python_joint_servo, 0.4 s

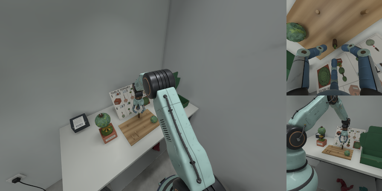R joints 15 41 82 2 50 -40, 550 -147 109, 0 0 -100, 92 40 0, 46, tips 0 -31 147, 27 15 147, -27 16 147. Torso joints 283. Base. Camera 43 161 747, 64 -45 -62, -57 -82 0
arm.servo_j([0.254, 0.708, 1.435, 0.042, 0.874, -0.692])
arm.gripper.move(0.046)
arm.move_thumb(0.000, -0.031, 0.147)
arm.move_index(0.027, 0.015, 0.147)
arm.move_middle(-0.027, 0.016, 0.147)
torso.move(0.283)
base.move(0.000, 0.000, 0.000)

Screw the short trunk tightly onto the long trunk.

arm.servo_j([0.249, 0.782, 1.440, 0.045, 0.797, -0.699])
arm.gripper.move(0.031)
arm.move_thumb(0.000, -0.022, 0.147)
arm.move_index(0.020, 0.011, 0.147)
arm.move_middle(-0.019, 0.011, 0.147)
